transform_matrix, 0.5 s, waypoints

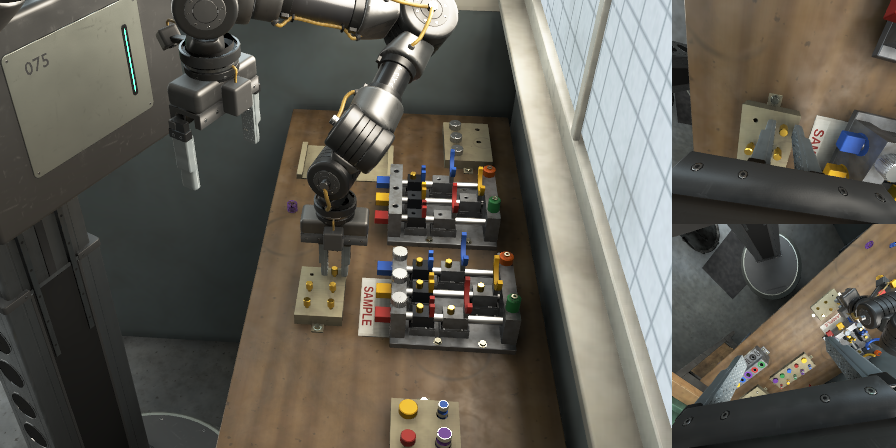R 312 42 406, 0 0 -100, 0 100 0, 110. L 330 279 41, -1 0 -100, 88 47 -1, 23. Base. Camera 875 -576 964, -42 65 -63, 84 54 0
right matrix: -1.000 -0.003 0.003 0.312 -0.003 1.000 0.003 0.042 -0.003 0.003 -1.000 0.406; gripper: 0.110
left matrix: -0.467 0.884 -0.007 0.330 0.884 0.467 0.002 0.279 0.005 -0.005 -1.000 0.041; gripper: 0.023
base: 0.000 0.000 0.000

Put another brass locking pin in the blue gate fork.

left matrix: -0.474 0.881 -0.008 0.330 0.881 0.474 0.001 0.279 0.005 -0.007 -1.000 0.041; gripper: 0.000
